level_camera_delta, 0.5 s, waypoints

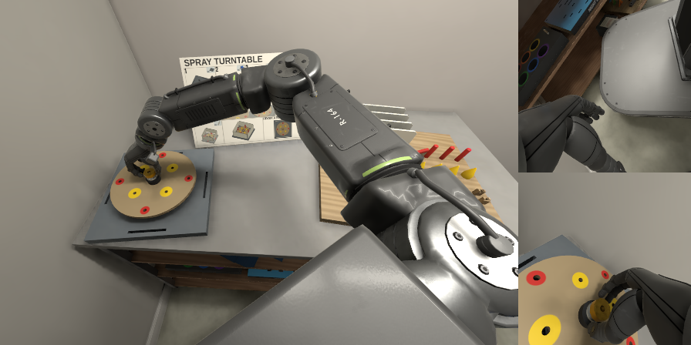R -309 454 357, 3 100 1, -100 3 2, 36, tips 12 15 104, 20 64 105, 5 64 105, -8 34 54, -18 33 48. L -248 944 -164, -14 89 -44, -27 -46 -84, 81, tips 13 10 103, 18 -89 104, 3 -90 105, -11 -90 102, -24 -88 86. Base. Head -32 52. Camera 1376, 0 79 62, 100 0 0

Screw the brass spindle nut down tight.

R498501501497400503500t500500500i500500500m500501500r500500501l500500501 L500500500500500500500 B500500500
